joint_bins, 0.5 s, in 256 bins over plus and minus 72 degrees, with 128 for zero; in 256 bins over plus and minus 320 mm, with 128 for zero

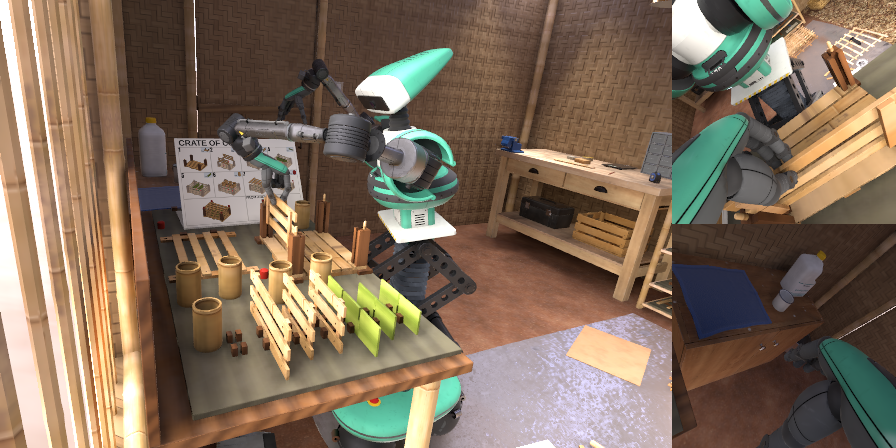R joints 136 90 -80 120 -101 111 -125, 387 -420 334, 0 1 -100, 82 -57 0, 96, tips 15 -12 123, 21 106 124, 4 106 125, -13 107 122, -28 104 102. L joints -56 141 68 84 142 -108 -119, 441 179 176, -6 1 -100, 96 27 -5, 1, tips 16 -41 124, 22 -57 124, 4 -57 126, -10 -40 66, -21 -39 59. Torso joints 196. Base. Camera 445 1340 512, -14 -94 -32, -99 12 8

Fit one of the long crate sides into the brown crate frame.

128 128 128 128 128 128 128 255 128 128 128 128 128 128 128 128 128 128 128 128 128 128 128 124 129 121 130 125 137 123 0 128 128 128 128 128 128 128 128 128 128 128 128 128 128 128 129 128 128 128
